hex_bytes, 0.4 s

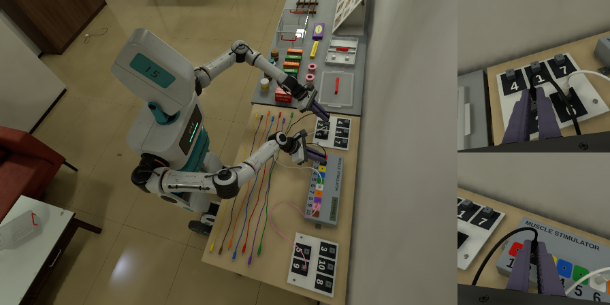R 250 1034 554, 76 64 -4, -5 0 -100, 11. L 316 1056 794, 67 64 -38, -49 0 -87, 11. Base. Camera 1129, -15 85 51, 99 17 0

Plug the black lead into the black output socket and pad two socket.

78D806868800800800FFF78C7F186381180C814FF2800800800
